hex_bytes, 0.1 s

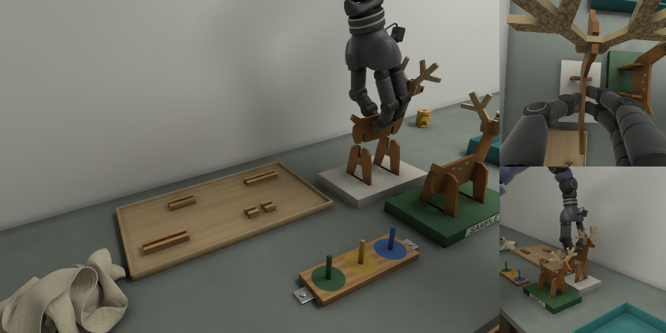R 248 236 642, 25 97 8, 44 -3 -90, 0, tips 0 -12 176, 15 11 178, -15 10 177. Base. Camera 392, -3 46 89, 100 7 0

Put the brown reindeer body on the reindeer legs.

7F97F280A7D880B7F5FFF800800800800800800800800800800800800
